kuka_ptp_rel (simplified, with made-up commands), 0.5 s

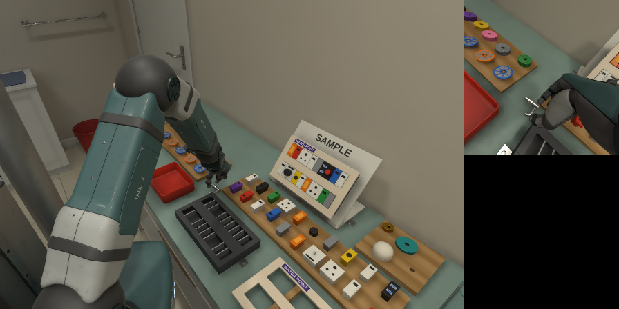R joints -71 42 104 3 32, 223 560 61, -31 7 -95, 69 70 -18, 14, tips 15 25 124, 15 66 126, 6 44 74. Torso joints 641. Base. Camera 265 -194 718, 3 81 -58, 100 -4 -1

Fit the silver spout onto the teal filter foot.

PTP_REL {A1 0.00, A2 3.54, A3 1.29, A4 -13.72, A5 5.78}
GRIP(13.3)
SET_thumb({thumb_x 0.1, thumb_y -2.3, thumb_z 1.3})
SET_index({index_x 0.1, index_y 5.5, index_z 0.3})
SET_middle({middle_x 0.0, middle_y 0.0, middle_z 1.7})
